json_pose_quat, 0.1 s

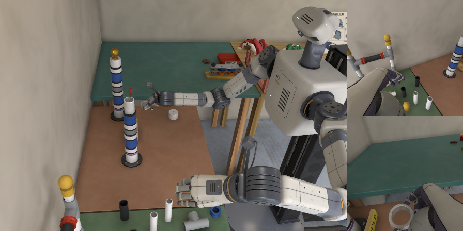R 626 -403 77, 58 -31 -75, -46 -89 1, 33, tips 15 14 124, 14 78 126, 6 45 64, -10 41 58, -21 41 52. L 576 415 368, -10 -53 -85, -98 20 -1, 96, tips 15 12 123, 21 -106 124, 4 -106 125, -13 -107 122, -28 -104 102. Camera 783 916 1015, -18 -78 -61, -98 19 5
{"right": {"position": [0.626, -0.403, 0.077], "rotation": [0.089, 0.910, -0.219, 0.342], "gripper": 0.033, "thumb": [0.015, 0.014, 0.124], "index": [0.014, 0.078, 0.126], "middle": [0.006, 0.045, 0.064], "ring": [-0.010, 0.041, 0.058], "little": [-0.021, 0.041, 0.052]}, "left": {"position": [0.576, 0.415, 0.368], "rotation": [0.212, 0.608, -0.744, 0.180], "gripper": 0.096, "thumb": [0.015, 0.012, 0.123], "index": [0.021, -0.106, 0.124], "middle": [0.004, -0.106, 0.125], "ring": [-0.013, -0.107, 0.122], "little": [-0.028, -0.104, 0.102]}}

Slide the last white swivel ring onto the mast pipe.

{"right": {"position": [0.630, -0.389, 0.109], "rotation": [0.059, 0.925, -0.139, 0.348], "gripper": 0.018, "thumb": [0.016, 0.021, 0.124], "index": [0.016, 0.071, 0.125]}}
